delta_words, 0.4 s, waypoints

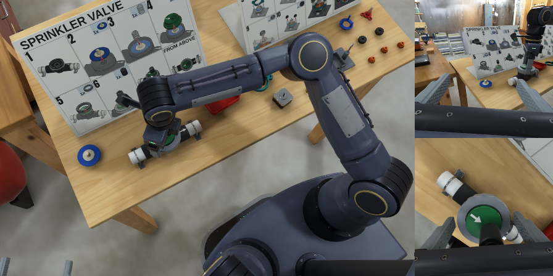R -113 859 306, -6 100 2, 29 0 96, 96. L -336 744 -9, 4 7 100, 99 11 -4, 110. Base. Camera 936, 0 94 33, 100 0 0

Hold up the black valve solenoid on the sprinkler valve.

R right 1 up 21 away 3 tipaway 5 tipleft 16 L right 1 tipaway 0 B500501500
